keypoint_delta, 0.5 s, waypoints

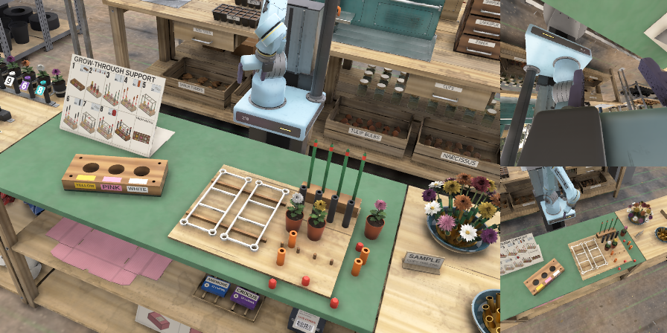R 78 731 1404, -8 97 24, -95 0 -31, 72. Base. Camera 1064, 3 63 78, 100 -5 0

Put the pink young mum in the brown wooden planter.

R646531442413484551468484469 B500500500
